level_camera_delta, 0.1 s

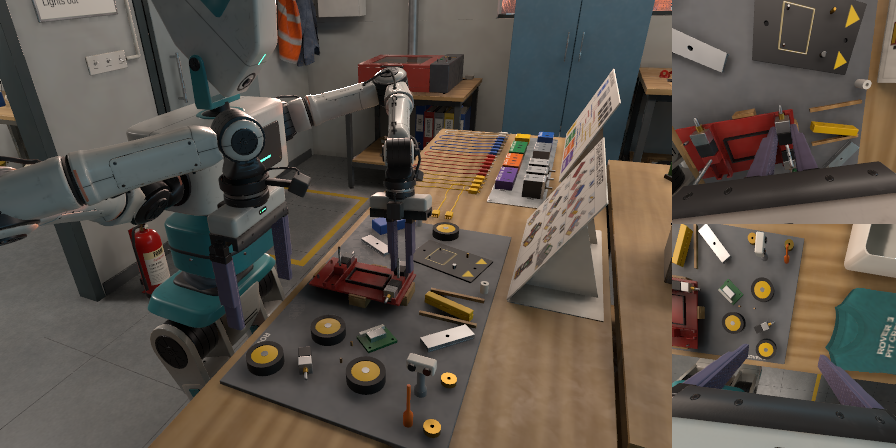R -141 436 616, 0 100 0, -43 0 -90, 128. L 120 588 918, 1 98 -19, 90 -9 -43, 24. Base. Camera 658, -2 46 89, 100 5 0

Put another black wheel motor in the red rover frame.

R500500500 L502507500503500508476 B500500500
